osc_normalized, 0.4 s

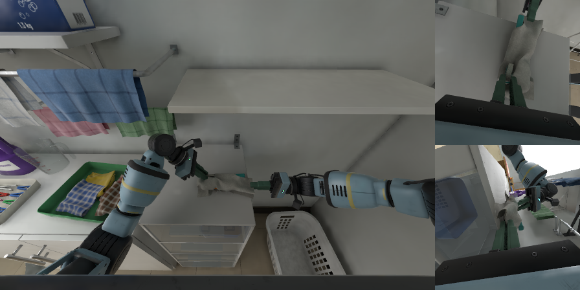R 461 -140 893, 4 100 -7, 0 7 100, 3. L 492 52 919, 1 -60 -80, -100 -1 -1, 10. Base. Head 0 43. Camera 153 0 1397, 73 0 -68, 0 -100 0

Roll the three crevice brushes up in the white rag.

[0.000, 0.000, 0.000, 0.000, 0.000, 0.000, 1.00, 0.000, 0.000, 0.000, 0.000, 0.000, 0.000, 0.90, 0.000, 0.000, 0.000, 0.000, 0.000]
